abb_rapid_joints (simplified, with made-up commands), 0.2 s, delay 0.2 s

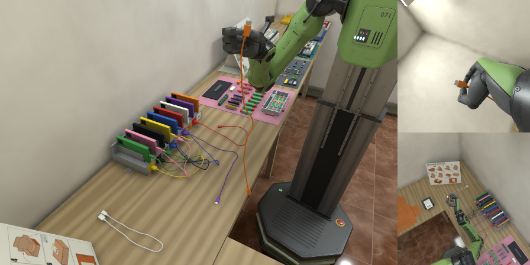R joints 11 25 135 -30 123, 530 -185 599, 63 67 38, 67 -72 16, 4, tips 18 33 106, 18 59 108, 7 45 62, -10 44 55. Torso joints 848. Base. Camera 1044 115 789, -58 -52 -63, -65 76 -2
MoveAbsJ [10.8,24.6,134.7,-30.4,122.8], v10, fine, tool0;
g_MoveTo 3.7;
Set_thumb [17.6,33.2,106.3];
Set_index [18.3,58.6,108.0];
Set_middle [6.5,45.3,62.4];
Set_ring [-10.1,43.6,55.4];
Set_torso [848.0];
Set_base [0.0,0.0,0.0];

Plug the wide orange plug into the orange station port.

MoveAbsJ [10.7,24.7,134.8,-30.4,122.9], v20, fine, tool0;
g_MoveTo 0.0;
Set_thumb [19.2,41.3,102.5];
Set_index [19.8,50.4,103.8];
Set_middle [6.5,45.3,62.7];
Set_ring [-10.1,43.2,55.8];
Set_base [0.2,0.0,-0.1];
